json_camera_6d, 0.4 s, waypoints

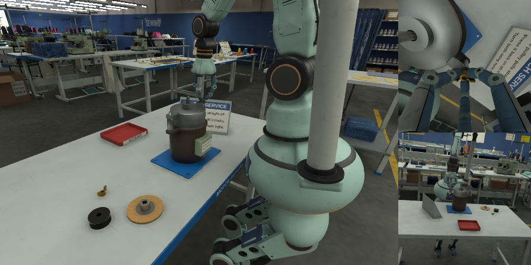R 14 -146 837, -4 90 44, 32 -41 85, 13, tips 0 -15 147, 12 6 147, -13 8 147. Base. Camera 467, 3 -90 -44
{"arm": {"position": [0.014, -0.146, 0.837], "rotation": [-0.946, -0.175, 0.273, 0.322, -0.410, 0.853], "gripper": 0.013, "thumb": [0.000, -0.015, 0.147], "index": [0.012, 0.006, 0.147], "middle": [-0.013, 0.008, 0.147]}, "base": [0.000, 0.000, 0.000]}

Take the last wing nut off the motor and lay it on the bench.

{"arm": {"position": [0.014, -0.170, 0.824], "rotation": [-0.946, -0.179, 0.271, 0.322, -0.404, 0.856], "gripper": 0.000, "thumb": [0.000, -0.003, 0.141], "index": [-0.003, -0.002, 0.138], "middle": [0.003, -0.002, 0.137]}, "base": [0.000, 0.000, 0.000]}
